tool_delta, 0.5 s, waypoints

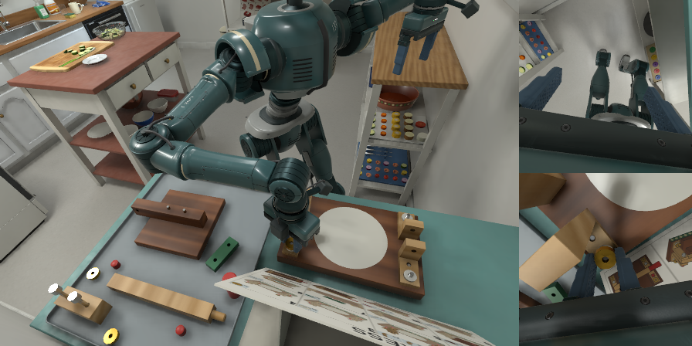R 21 538 310, 0 100 1, 71 0 -71, 26. L 381 326 710, 0 100 0, -81 0 -59, 110. Base. Camera 613, -7 70 71, 100 10 0

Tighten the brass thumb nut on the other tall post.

R502501501500502598515 L500500500 B500500500
